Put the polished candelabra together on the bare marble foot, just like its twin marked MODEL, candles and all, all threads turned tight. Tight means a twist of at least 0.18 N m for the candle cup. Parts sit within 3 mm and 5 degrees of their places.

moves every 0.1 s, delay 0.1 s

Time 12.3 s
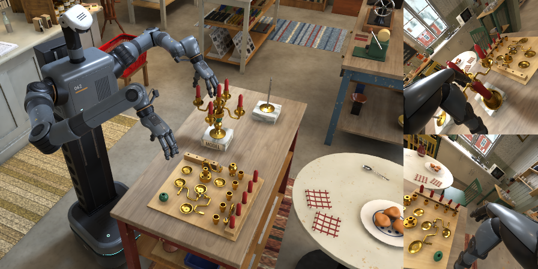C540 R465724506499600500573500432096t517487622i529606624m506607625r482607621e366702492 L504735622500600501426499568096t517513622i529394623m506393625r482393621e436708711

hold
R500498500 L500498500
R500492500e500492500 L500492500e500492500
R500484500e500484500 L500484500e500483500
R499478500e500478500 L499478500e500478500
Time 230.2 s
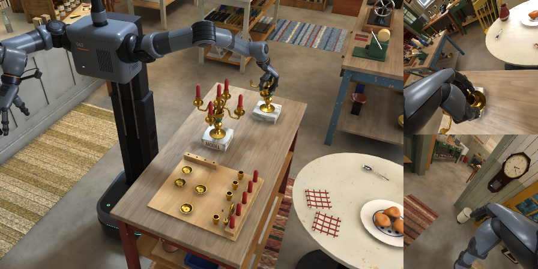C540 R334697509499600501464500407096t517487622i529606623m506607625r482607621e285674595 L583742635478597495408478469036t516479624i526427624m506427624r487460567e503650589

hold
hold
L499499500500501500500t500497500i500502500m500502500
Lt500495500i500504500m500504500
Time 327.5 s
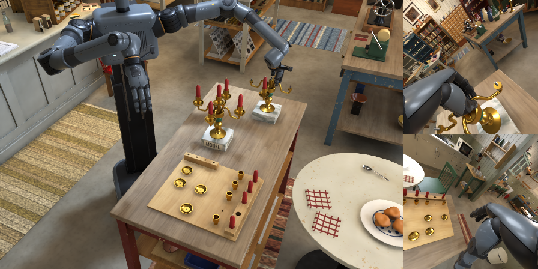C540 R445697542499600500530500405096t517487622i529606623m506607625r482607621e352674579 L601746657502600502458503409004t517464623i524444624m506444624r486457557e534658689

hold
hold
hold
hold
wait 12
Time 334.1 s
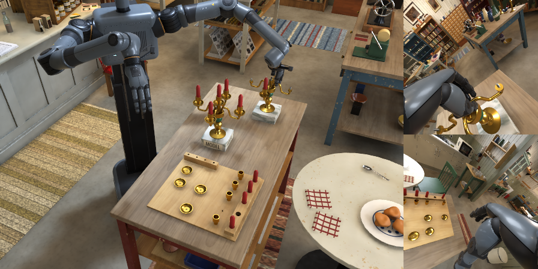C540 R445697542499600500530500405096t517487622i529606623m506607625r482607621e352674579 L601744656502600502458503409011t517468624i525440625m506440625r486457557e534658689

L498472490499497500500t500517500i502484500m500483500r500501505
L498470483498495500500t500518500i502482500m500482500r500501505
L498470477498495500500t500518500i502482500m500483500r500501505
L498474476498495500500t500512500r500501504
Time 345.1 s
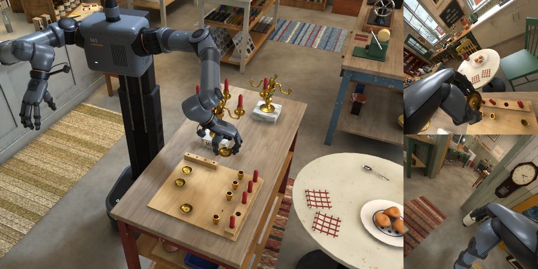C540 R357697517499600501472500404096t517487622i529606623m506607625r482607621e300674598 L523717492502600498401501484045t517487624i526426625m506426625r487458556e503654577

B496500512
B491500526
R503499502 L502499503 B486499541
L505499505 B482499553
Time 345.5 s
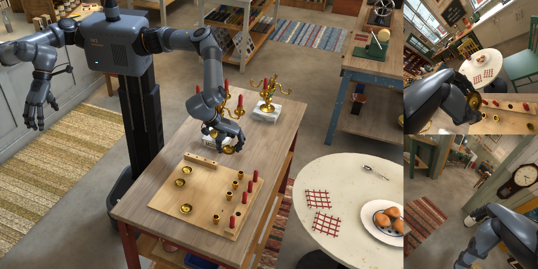C540 R362698516500600501476501403096t517487622i529606623m506607625r482607621e303674596 L529718498502600499402502480045t517487624i526426625m506426625r487458556e506654582

B479499561
R503498502 B477499566
L499499501500499500500 B476498571
L498499500 B475498574
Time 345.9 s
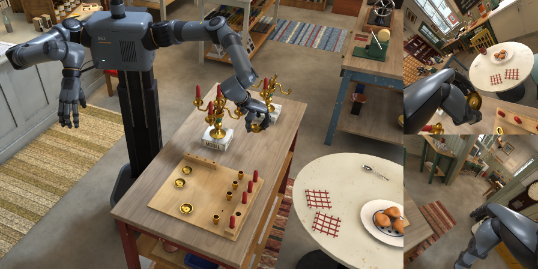C540 R392697520499600500493500400096t517487622i529606623m506607625r482607621e318674588 L559718532502600499407501463045t517487624i526426625m506426625r487458556e520654610

B475498573
B475498568
B477499563
B480499555
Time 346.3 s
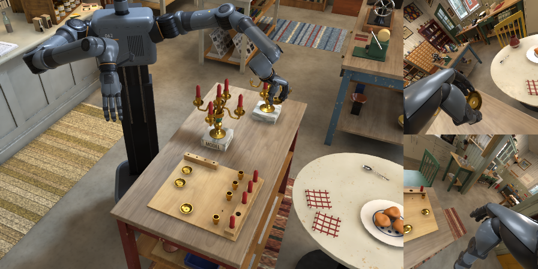C540 R426697531499600500516501401096t517487622i529606623m506607625r482607621e339674581 L586718581502600500418502442045t517487624i526426625m506426625r487458556e531654648

L497499498 B484499546
R497501497 B488499535
B493499522
R498501497 L499500496
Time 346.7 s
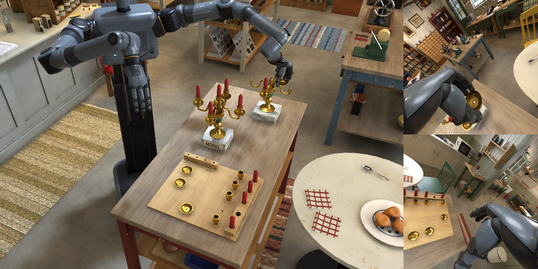C540 R446697544499600500530500405096t517487622i529606623m506607625r482607621e353674579 L597718616502600499428501431045t517487624i526426625m506426625r487458556e533654674

R498501497
hold
L499499499
L500499501500501500500
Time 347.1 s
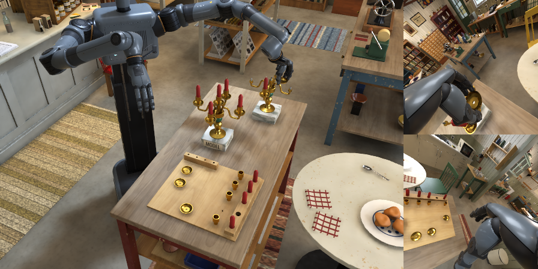C540 R447697544499600500531500405096t517487622i529606623m506607625r482607621e354674579 L597718618502600500428502430045t517487624i526426625m506426625r487458556e533654676

R500499502
L500500501
hold
hold
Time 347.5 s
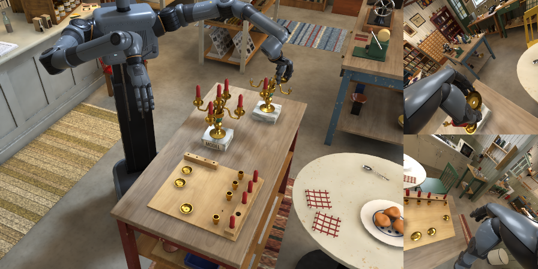C540 R447697544499600500531500405096t517487622i529606623m506607625r482607621e353674579 L597718618502600500428502431045t517487624i526426625m506426625r487458556e533654676

hold
L499501507500498500500
L498502516500496500500
L497504527500490500500
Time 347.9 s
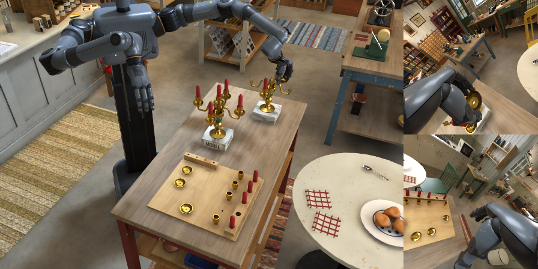C540 R447697544499600500531501405096t517487622i529606623m506607625r482607621e354674579 L597718619502600500429502430045t517487624i526426625m506426625r487458556e533654676

L496505534500483500500
L496507539500477501500t500487498i500505499r500499500
L496509543500474501500
L496510544500472501500
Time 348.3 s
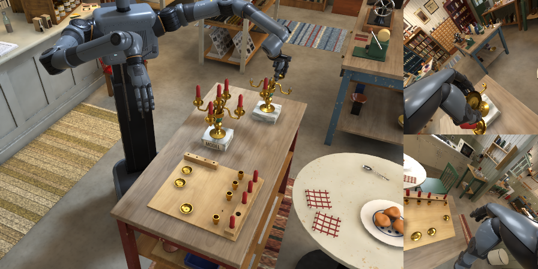C540 R447697544499600500531500405096t517487622i529606623m506607625r482607621e354674579 L596720633502600500447501415045t517487624i526426624m506426625r486458556e533654684

L495511543500473501500
L495513539500475501500
L496514535500477501500
L497515527500483501500
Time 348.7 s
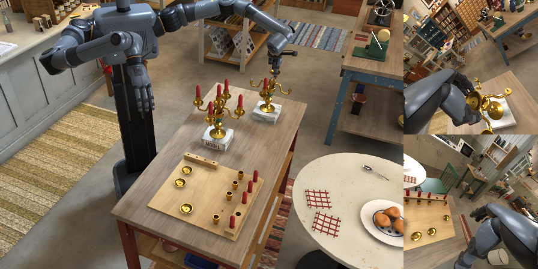C540 R447697544499600500531500405096t517487622i529606623m506607625r482607621e354674579 L595726651501600500485500401045t516487623i526427624m506426625r486457556e534656690

L498515519501489501500
L499513511501494500500
L499509505500497500500
L499505502
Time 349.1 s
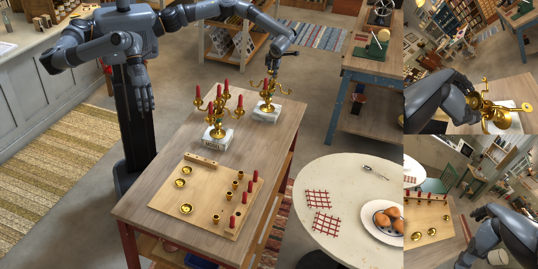C540 R447697544499600500531500405096t517487622i529606623m506607625r482607621e354674579 L594732661500600500504500400045t516487623i526427624m506426625r486457556e534658692

hold
hold
hold
L500502499
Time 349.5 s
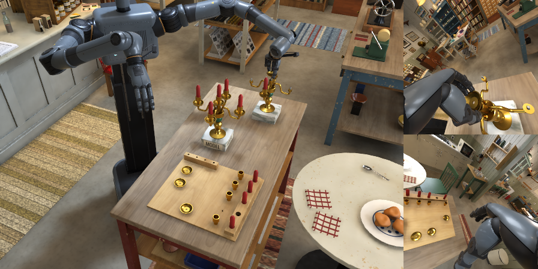C540 R447697544499600500531500405096t517487622i529606623m506607625r482607621e354674579 L594733661500600500505500400045t516487623i526427624m506426625r486457556e534658692

L500505499501500501500
L500507500
L500508500
L500508500
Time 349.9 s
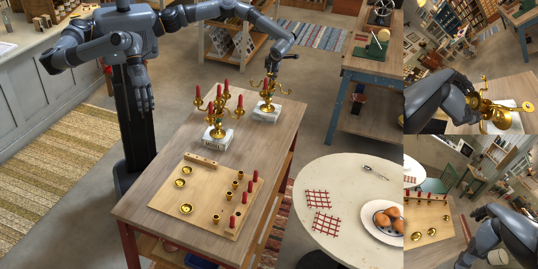C540 R447697544499600500531500405096t517487622i529606623m506607625r482607621e354674579 L594736661499600501505501400045t516487623i526427624m506426625r486457556e535659691

L500508500
L500508500
L500508500t501487499m500509497
L500505501
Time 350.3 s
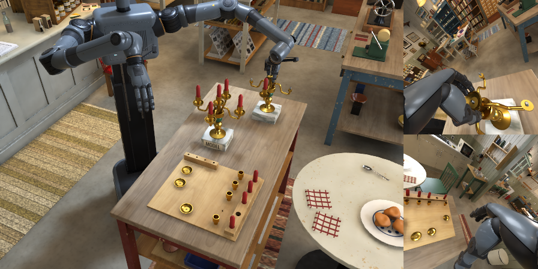C540 R447697544499600500531500405096t517487622i529606623m506607625r482607621e354674579 L594740661499600501506501400045t516487623i526427624m506426625r486457556e535660689

hold
hold
L499500500
hold
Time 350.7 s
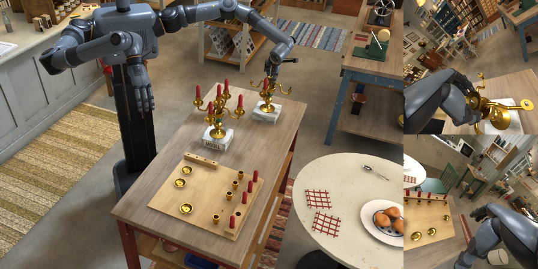C540 R447697544499600500531500405096t517487622i529606623m506607625r482607621e354674579 L594740661499600501505501400044t517488623i526427624m506426624r486457556e535661689

L500500500
Lt501491499i500502500m500505499
Lt500498500i500500501m500502500
L500499500t500502500i500499500m500499500
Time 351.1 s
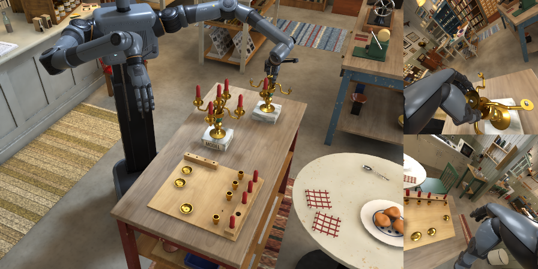C540 R447697544499600500531500405096t517487622i529606623m506607625r482607621e354674579 L594741661499600501505501400041t517485624i526428624m506427624r486457556e535661689

Lt499503500i500498500m500498500
Lt500503500i500497500m500498500
L500499500t500503500i500497500m500497500
L500497500t500506500i501492500m500493500r500501502
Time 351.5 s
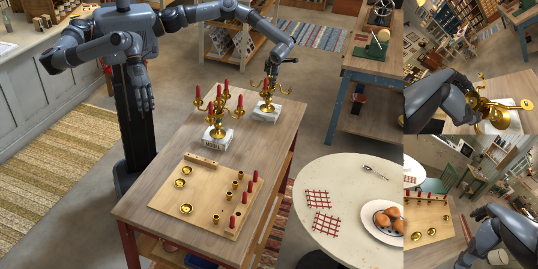C540 R447697544499600500531500405096t517487622i529606623m506607625r482607621e354674579 L594740661499600501505501400047t517489624i526425625m506425624r486457556e535661689

L500492500t500510500i501487500m500487500r500501505
L500487499500501500500i501487500m500488500r500501505
L501481494500503499500t500504500r500501505
L503477488499505499500t500499500r500501505
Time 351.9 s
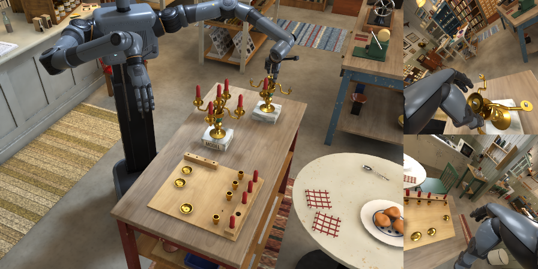C540 R447697544499600500531500405096t517487622i529606623m506607625r482607621e354674579 L594736660499600501504501400069t517498624i527412625m506412625r487458561e535660690

L506478478499509499500t500499500r500501504
L508483471499513499500t500499500m500499500r500501503e500494484
L508488469499513499500
L508491473499510499500
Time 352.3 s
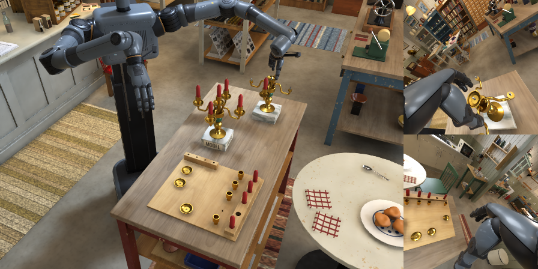C540 R447697544499600500531500405096t517487622i529606623m506607625r482607621e354674579 L597727650501600499489499401070t517497624i527411625m506410625r487460566e534657687

L507493479499507499500r500500501
L505495485499505499500
L502498492
hold
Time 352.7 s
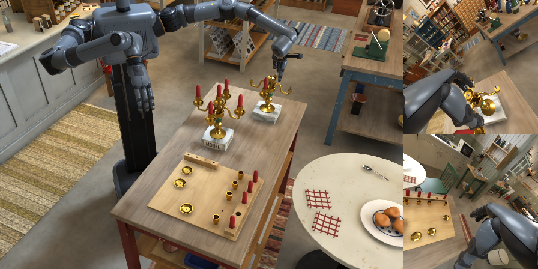C540 R447697544499600500531500405096t517487622i529606623m506607625r482607621e354674579 L599725642501600498479499402070t517497624i527411625m506410624r487460567e534657681

L500500500
hold
B500500499
B502500493
B507500481
L499499497 B512500467
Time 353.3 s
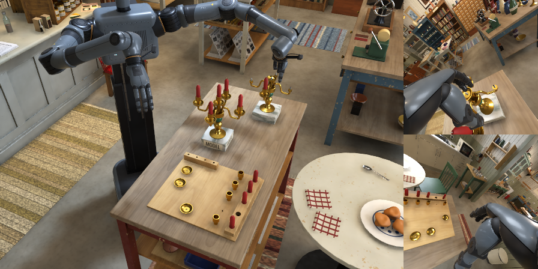C540 R445697543499600500530500405096t517487622i529606623m506607625r482607621e353674579 L599725638502600498477498403070t517497624i527411625m506410624r487460567e534657679

R497502495 B516499458
B519499450
L498500497 B523499444
B525499439
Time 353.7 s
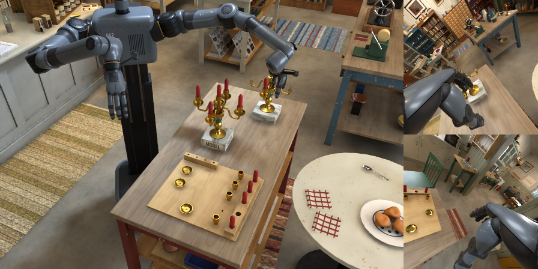C540 R422698530499600500514500401096t517487622i529606623m506607625r482607621e339674581 L590725599501600498462498407070t517497624i527411625m506410624r487460567e533657653

R499499501 L499499500 B525499435
B525499433
B525499435
B524499439
